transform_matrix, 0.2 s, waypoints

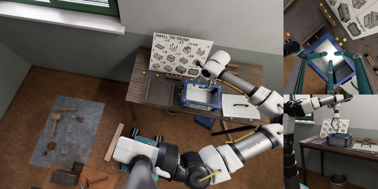R 546 -237 179, 3 -1 -100, 45 -89 2, 27, tips 0 -20 200, 17 10 199, -18 10 200. Base. Camera 43 8 1050, 34 11 -93, 29 -96 -1
matrix: 0.891 0.452 0.033 0.546 0.452 -0.892 -0.007 -0.237 0.026 0.021 -0.999 0.179; gripper: 0.027; thumb: 0.000 -0.020 0.200; index: 0.017 0.010 0.199; middle: -0.018 0.010 0.200
base: 0.000 0.000 0.000

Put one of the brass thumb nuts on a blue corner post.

matrix: 0.679 0.733 0.030 0.568 0.734 -0.679 -0.006 -0.239 0.016 0.026 -1.000 0.190; middle: -0.017 0.010 0.199
